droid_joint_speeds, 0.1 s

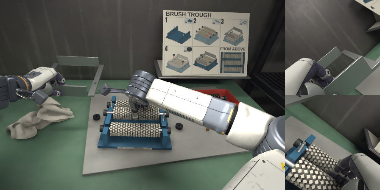R joints 102 50 -95 116 61 -69 65, 569 -156 93, 10 2 -99, 99 14 10, 41, tips 15 17 124, 21 73 126, 4 73 126, -13 74 122, -28 68 109. L joints 103 46 -88 134 35 -84 86, 530 100 181, 53 -5 -85, -84 9 -53, 1, tips 16 -37 124, 22 -55 125, 6 -51 124, -13 -50 122, -27 -50 108. Torso joints 573. Base. Camera 77 -231 507, 82 9 -56, 13 -99 4

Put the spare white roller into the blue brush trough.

[-0.08, 0.01, -0.03, 0.01, -0.10, 0.04, 0.04, 0.72, 0.000, 0.000, 0.000, 0.000, 0.000, 0.000, -0.006, 0.007, 0.011, 0.000, 0.000, 0.000, 0.000, 0.000, 0.000, 0.00, 0.00, 0.00, 0.00, 0.00, 0.00, 0.00, 1.00, 0.000, 0.000, 0.000, 0.000, 0.000, 0.000, 0.000, 0.000, 0.000, 0.000, 0.000, 0.000, 0.000, 0.000, 0.000, 0.000, 0.000, 0.000, 0.00]
